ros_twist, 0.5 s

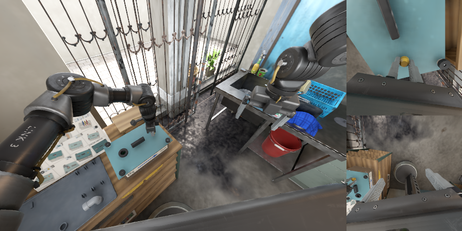R 358 -350 431, 0 0 -100, -58 -81 0, 110. L 551 50 161, 0 0 -100, 100 1 0, 25. Base. Camera 128 -12 767, 66 -10 -74, -15 -99 0

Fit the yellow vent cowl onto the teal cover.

right_twist: {linear: {x: 0.000, y: 0.000, z: 0.000}, angular: {x: 0.00, y: 0.00, z: 0.00}}
right_gripper: {position: 0.110}
left_twist: {linear: {x: 0.001, y: -0.001, z: -0.005}, angular: {x: 0.00, y: 0.00, z: 0.00}}
left_gripper: {position: 0.000}
cmd_vel: {linear: {x: 0.000, y: 0.000}, angular: {z: 0.000}}
